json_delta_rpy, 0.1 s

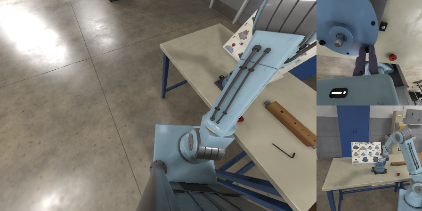R 383 -264 960, 1 0 -100, -57 -82 -1, 8. Camera 1 189 1428, 43 3 -90, 6 -100 0

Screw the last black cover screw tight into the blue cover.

{"arm": {"rotation": {"roll": 0.0, "pitch": 0.0, "yaw": -2.1}, "grip": 0.00}}
